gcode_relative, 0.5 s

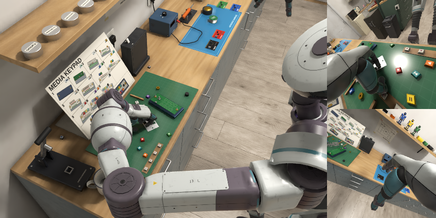R 326 -562 404, 0 0 -100, 100 -9 0, 119, tips 21 -14 152, 30 130 154, 6 130 155. L 688 20 12, 1 1 -100, 58 81 1, 23, tips 23 -28 133, 25 -89 136, 9 -54 92. Camera 261 696 1097, 27 -58 -77, -90 -43 1

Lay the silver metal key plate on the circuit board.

T1 G91 G1 X0.4 Y0.6 Z0.0
T2 G91 G1 X-0.8 Y-13.3 Z21.1 A0.0 B0.0 C0.0 S24.0
T2 M100 (thumb) -0.2 -0.4 0.1
T2 M100 (index) 0.6 1.2 0.0
